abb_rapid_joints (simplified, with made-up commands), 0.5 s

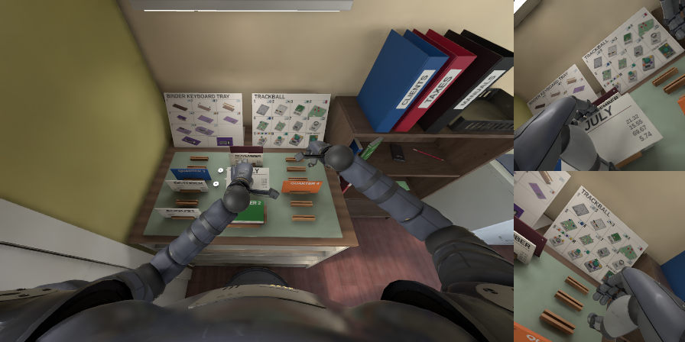R joints 30 43 -44 112 18 -70 51, 560 -213 177, 15 0 -99, 99 -1 15, 21, tips 15 29 124, 21 64 126, 4 65 125, -13 65 122, -27 67 110. L joints 10 12 -46 115 -25 -73 49, 492 32 150, 34 -3 -94, -94 1 -34, 87, tips 15 6 124, 20 -97 126, 4 -95 125, -12 -95 121, -28 -93 108. Torso joints 865. Base. Head 0 54. Camera 122 -1 716, 58 0 -81, 0 -100 0
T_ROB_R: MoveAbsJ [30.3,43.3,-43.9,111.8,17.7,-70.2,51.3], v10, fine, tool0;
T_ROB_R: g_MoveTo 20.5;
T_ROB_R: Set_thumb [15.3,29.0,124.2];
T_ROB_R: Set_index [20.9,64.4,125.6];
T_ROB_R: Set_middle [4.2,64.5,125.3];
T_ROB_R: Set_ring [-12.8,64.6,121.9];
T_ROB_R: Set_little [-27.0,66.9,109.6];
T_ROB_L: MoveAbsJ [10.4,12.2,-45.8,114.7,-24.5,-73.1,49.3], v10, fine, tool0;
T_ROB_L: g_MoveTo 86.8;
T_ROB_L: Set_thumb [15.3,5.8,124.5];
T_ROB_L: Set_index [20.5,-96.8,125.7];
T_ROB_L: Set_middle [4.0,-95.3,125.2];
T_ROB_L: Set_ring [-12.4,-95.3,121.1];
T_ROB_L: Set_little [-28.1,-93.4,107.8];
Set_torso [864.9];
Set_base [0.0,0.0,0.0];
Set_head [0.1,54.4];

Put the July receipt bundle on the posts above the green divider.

T_ROB_R: MoveAbsJ [29.0,44.2,-43.7,112.5,16.4,-68.9,51.9], v20, fine, tool0;
T_ROB_R: g_MoveTo 20.8;
T_ROB_R: Set_thumb [15.3,28.2,124.2];
T_ROB_R: Set_middle [4.2,64.6,125.3];
T_ROB_R: Set_little [-27.0,67.0,109.6];
T_ROB_L: MoveAbsJ [7.6,12.8,-42.1,118.7,-11.6,-86.2,42.9], v150, fine, tool0;
T_ROB_L: g_MoveTo 71.5;
T_ROB_L: Set_thumb [15.4,1.4,124.9];
T_ROB_L: Set_index [20.5,-95.6,125.3];
T_ROB_L: Set_middle [3.9,-95.4,125.2];
T_ROB_L: Set_ring [-12.3,-93.7,121.2];
T_ROB_L: Set_little [-28.1,-93.8,107.6];
